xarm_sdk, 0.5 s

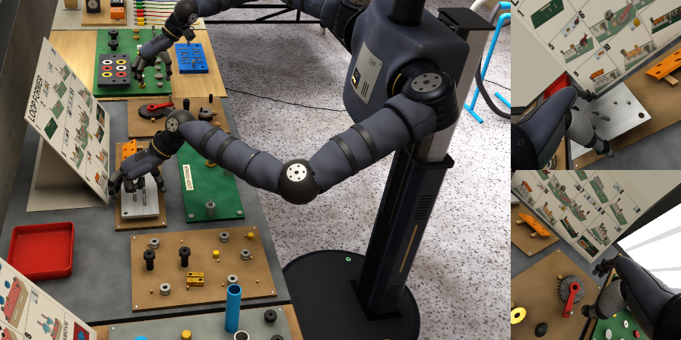R 620 -367 112, 0 0 -100, 99 16 0, 66, tips 15 6 125, 24 85 126, 6 88 125, -10 40 66, -21 39 59. L 687 57 27, 0 0 -100, -100 1 0, 96, tips 15 12 123, 24 -104 125, 6 -106 125, -10 -40 66, -21 -39 60. Base. Camera 685 1109 890, -21 -77 -60, -97 21 8
right.set_servo_cartesian([620.2, -367.1, 112.0, 179.8, 0.0, 99.1])
right.set_gripper_position(584)
right.move_thumb(15.2, 5.7, 124.6)
right.move_index(23.7, 85.1, 125.5)
right.move_middle(6.1, 88.1, 125.4)
right.move_ring(-10.0, 39.6, 66.1)
right.move_little(-21.1, 39.0, 59.4)
left.set_servo_cartesian([686.9, 56.7, 26.8, 180.0, 0.1, -90.5])
left.set_gripper_position(850)
left.move_thumb(14.8, 12.2, 123.0)
left.move_index(24.0, -103.7, 125.0)
left.move_middle(6.3, -105.9, 125.2)
left.move_ring(-9.8, -40.4, 66.2)
left.move_little(-21.5, -38.7, 59.9)
base.move(0.0, 0.0, 0.0)

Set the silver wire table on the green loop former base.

right.set_servo_cartesian([619.9, -367.0, 112.3, 179.8, 0.0, 99.1])
right.set_gripper_position(358)
right.move_thumb(15.2, 20.4, 123.6)
right.move_index(23.7, 73.3, 124.6)
right.move_middle(6.1, 73.6, 124.4)
right.move_ring(-10.0, 40.6, 64.1)
right.move_little(-21.1, 39.0, 58.4)
left.set_servo_cartesian([687.2, 56.5, 23.2, 180.0, 0.0, -90.2])
left.move_thumb(14.8, 11.5, 123.4)
left.move_index(24.2, -105.7, 124.8)
left.move_middle(6.3, -106.1, 125.2)
left.move_little(-21.2, -38.6, 60.0)
